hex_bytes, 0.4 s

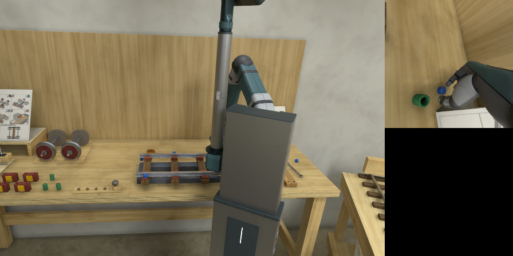R 187 753 1553, 30 95 6, -65 16 74, 17, tips 15 24 124, 15 70 126, 6 44 75. Base. Camera 781, 1 37 93, 100 -4 0

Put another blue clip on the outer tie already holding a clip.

81680B856800800800D1C800800800800800800800800800800800800
